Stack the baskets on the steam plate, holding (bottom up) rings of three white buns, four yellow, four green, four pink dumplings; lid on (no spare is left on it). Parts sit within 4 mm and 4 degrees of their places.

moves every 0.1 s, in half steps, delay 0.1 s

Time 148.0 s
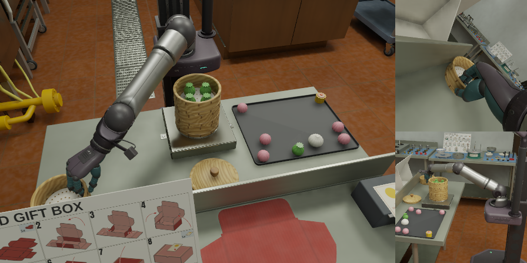C546 R419682367482597484428476435005t516534625i521555626m504552624r488550623l472556609e485619473

R505482505t501522492l500499500
R510456509i498485494l500497499
R526428522
R547408539500502500500
R570404555500504500500
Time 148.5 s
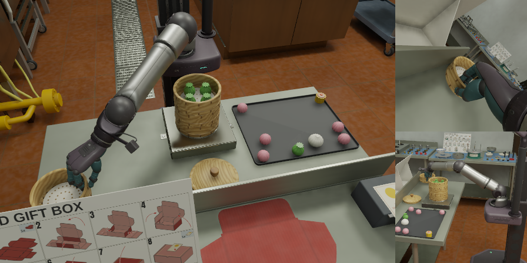C546 R421675369482597484428476435003t516535624i520555626m504551623r487549622l472555609e486615475

R588408566500506500500e586430562
R598418573500506500500
R602426576500506500500
R605432580500506500500
R605434581t499521492
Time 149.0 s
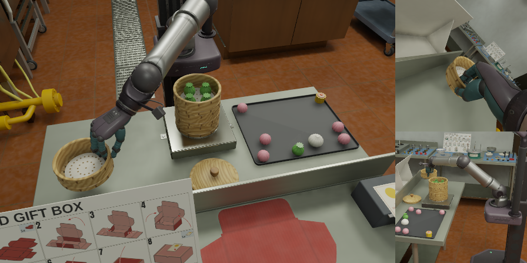C546 R440658383482597484426476438003t516535624i520555626m504551623r487549622l472555609e502600488

R605436581500506500500
R605436581
R605436581500506502500
R605436581502506502500
R605436581502506500500t498521492r501496498l499500500
